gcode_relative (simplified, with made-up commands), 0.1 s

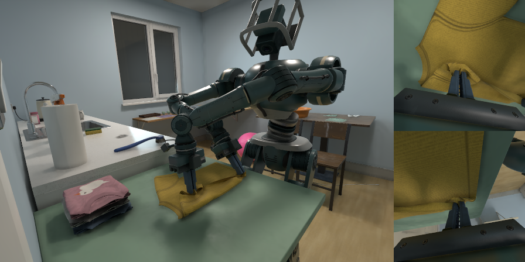R 352 41 866, 0 61 -79, -100 -1 -1, 4. L 561 -2 867, -1 10 -99, -100 -1 1, 4. Base. Camera 918 419 1182, -66 -71 -23, -72 69 -5

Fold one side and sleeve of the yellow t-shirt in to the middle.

T1 G91 G1 X0.0 Y-0.1 Z1.5 A0.6 B0.0 C0.0 S5.5
T2 G91 G1 X0.9 Y0.2 Z1.9 A0.0 B0.0 C0.0 S6.2
